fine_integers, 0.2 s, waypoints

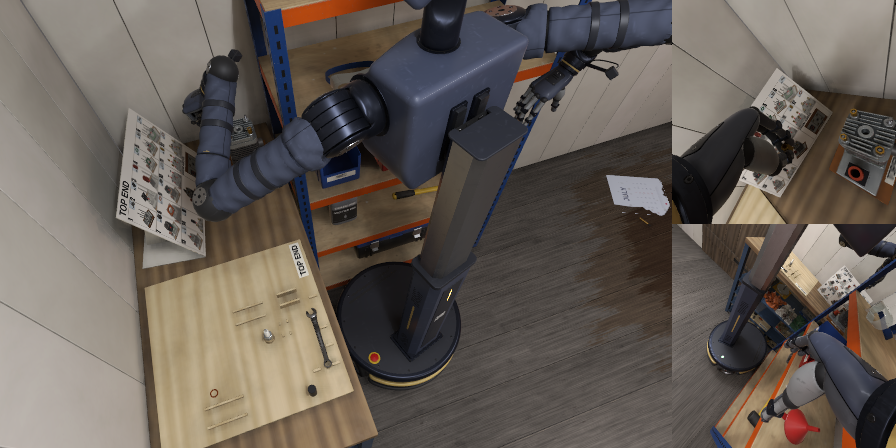R 18 -467 242, 0 0 -100, 13 99 0, 96, tips 15 -12 123, 21 106 124, 4 106 125, -13 107 122, -28 104 102. L 518 350 315, -1 1 -100, -79 -61 0, 2, tips 15 -37 123, 24 -56 126, 5 -53 124, -10 -42 56, -22 -42 51. Base. Camera -430 560 1135, 47 -30 -83, -59 -81 -4
1801,-46660,24220,-2068,-31329,-42,9600,1497,-1198,12308,2110,10568,12423,397,10621,12529,-1253,10671,12162,-2811,10439,10221,51821,35013,31511,-28185,13800,149,235,1537,-3735,12334,2428,-5597,12588,512,-5344,12443,-977,-4245,5580,-2202,-4218,5051,0,0,0

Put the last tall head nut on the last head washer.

1780,-46671,24212,-2069,-31330,-51,9600,1493,-1193,12310,2112,10562,12425,393,10616,12531,-1256,10666,12164,-2812,10435,10223,55343,30838,30206,-27462,15262,19,0,1654,-5105,11842,2226,-4639,12177,583,-4822,12242,-994,-4194,5628,-2137,-4137,5107,1,8,0
